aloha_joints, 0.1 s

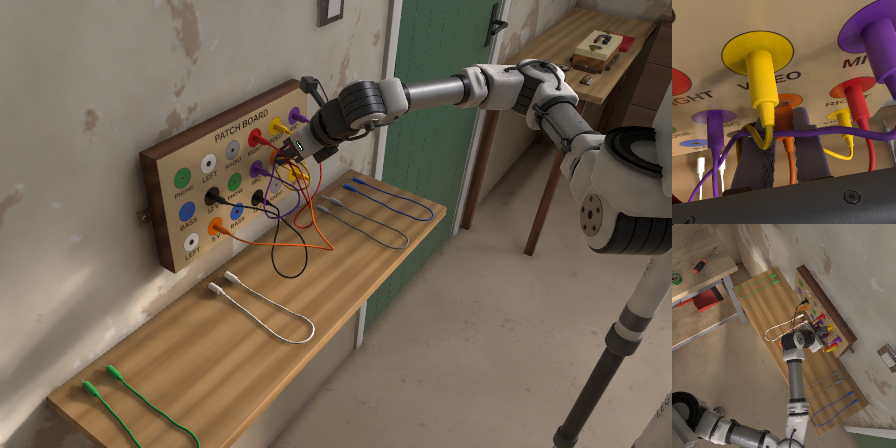R joints 68 94 -85 118 -126 73 -111, 816 -103 1062, 69 -17 -70, -23 -97 0, 16. Torso joints 688. Base. Camera 417 737 1608, 26 -75 -61, -93 -36 5
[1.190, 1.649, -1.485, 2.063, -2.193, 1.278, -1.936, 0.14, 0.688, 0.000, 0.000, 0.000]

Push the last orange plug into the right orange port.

[1.176, 1.645, -1.493, 2.030, -2.211, 1.259, -1.944, 0.00, 0.688, 0.000, 0.000, 0.000]
